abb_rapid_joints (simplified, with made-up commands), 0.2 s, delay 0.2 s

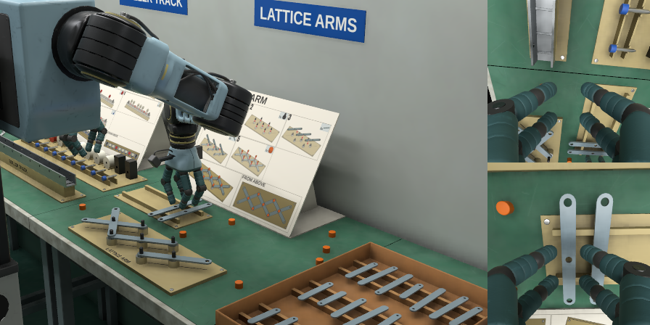R joints 61 2 -92 72 63 -78 -17, 424 59 52, 0 1 -100, 1 100 1, 22, tips 18 -19 131, 19 19 131, -19 19 131, -19 -19 131. L joints 76 93 -103 127 -100 63 39, 328 335 131, 2 -14 -99, 100 9 0, 23, tips 19 20 131, 19 -20 131, -19 -20 132, -19 20 131. Torso joints 792. Base. Camera -491 -1167 662, 63 70 -32, 74 -67 1
T_ROB_R: MoveAbsJ [61.1,2.2,-91.9,71.6,63.1,-78.1,-16.7], v10, fine, tool0;
T_ROB_R: g_MoveTo 22.3;
T_ROB_R: Set_thumb [18.5,-19.2,130.7];
T_ROB_R: Set_index [18.6,19.3,130.9];
T_ROB_R: Set_middle [-18.6,19.1,130.9];
T_ROB_R: Set_ring [-18.6,-19.1,130.8];
T_ROB_L: MoveAbsJ [76.3,92.9,-103.2,126.9,-100.1,62.8,39.5], v10, fine, tool0;
T_ROB_L: g_MoveTo 23.5;
T_ROB_L: Set_thumb [18.7,19.8,131.2];
T_ROB_L: Set_index [18.6,-19.8,131.3];
T_ROB_L: Set_middle [-18.6,-20.5,131.7];
T_ROB_L: Set_ring [-18.6,20.1,131.3];
Set_torso [791.5];
Set_base [0.0,0.0,0.0];

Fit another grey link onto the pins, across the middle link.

T_ROB_R: MoveAbsJ [59.8,1.3,-92.6,69.1,62.4,-76.4,-17.6], v60, fine, tool0;
T_ROB_R: g_MoveTo 22.8;
T_ROB_R: Set_thumb [18.5,-19.4,130.8];
T_ROB_R: Set_index [18.6,19.6,131.0];
T_ROB_R: Set_middle [-18.6,19.4,130.8];
T_ROB_R: Set_ring [-18.6,-19.4,130.7];
T_ROB_L: g_MoveTo 23.2;
T_ROB_L: Set_thumb [18.7,19.5,131.4];
T_ROB_L: Set_index [18.6,-20.5,131.4];
T_ROB_L: Set_middle [-18.6,-21.0,131.5];
T_ROB_L: Set_ring [-18.6,20.6,131.2];
Set_base [-0.1,0.0,0.0];
